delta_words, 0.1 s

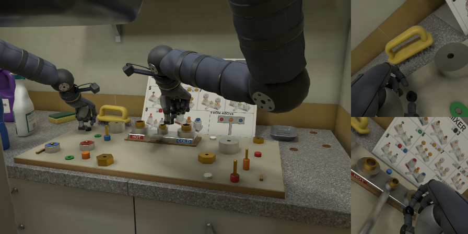R -15 238 818, 1 100 3, 28 -3 96, 7, tips 18 31 107, 18 61 108, 6 44 63, -10 42 56, -22 42 51. L -323 308 1012, 0 100 3, -20 3 -98, 20, tips 17 -22 106, 17 -71 108, 6 -44 74, -10 -40 66, -21 -39 59. Camera 335, 0 26 97, 100 1 0

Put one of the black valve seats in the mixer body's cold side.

R right 41 away 29 tipaway 0 close 7t500504498i501493497m500500500r500500500l500500500 L right 0 open 1t500500500i500500500m500500500r500500500l500500500
